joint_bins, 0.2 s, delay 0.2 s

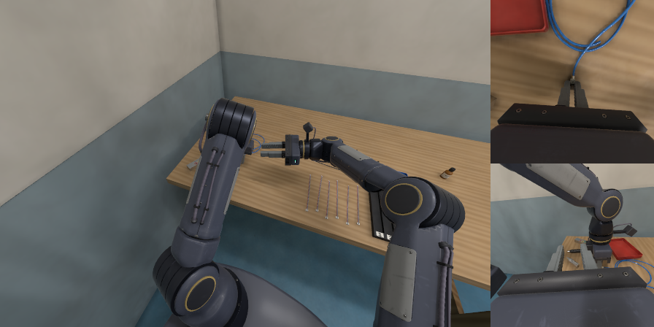R joints -20 68 9 56 59 73 69, 504 236 179, -37 92 -15, 93 38 0, 32. L joints -10 49 -46 77 17 55 166, 548 368 13, 4 1 -100, 27 -96 0, 8. Torso joints 430. Camera 42 42 644, 58 35 -73, 51 -86 0

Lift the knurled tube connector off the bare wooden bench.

128 128 128 128 128 128 128 74 124 122 126 127 125 135 127 0 128
